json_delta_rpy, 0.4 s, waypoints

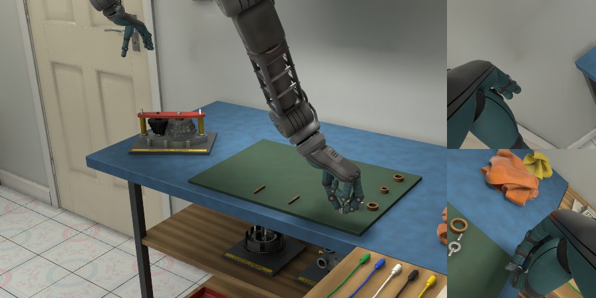R 203 -570 861, 0 -3 -100, 42 -91 2, 7, tips 16 38 123, 23 60 125, 6 60 125, -10 43 56. L 299 489 1011, 1 0 -100, -99 -17 -1, 96, tips 15 12 123, 21 -106 124, 4 -106 125, -13 -107 122. Base. Camera -648 -1366 1473, 53 76 -38, 81 -59 -5

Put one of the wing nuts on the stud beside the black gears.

{"right": {"position": {"x": -10.8, "y": 103.3, "z": 20.6}, "rotation": {"roll": 0.4, "pitch": 0.3, "yaw": 33.2}, "grip": 0.00, "thumb": {"thumb_x": 1.0, "thumb_y": 16.1, "thumb_z": -6.0}, "index": {"index_x": -1.8, "index_y": -9.4, "index_z": -3.1}, "middle": {"middle_x": 0.2, "middle_y": -9.4, "middle_z": -3.6}, "ring": {"ring_x": 0.0, "ring_y": -0.8, "ring_z": 0.5}}, "left": {"position": {"x": -0.2, "y": 1.1, "z": 0.7}, "rotation": {"roll": 0.1, "pitch": 0.0, "yaw": 0.0}}, "base": {"forward": -0.1, "left": 0.2, "turn_left": 0.0}}
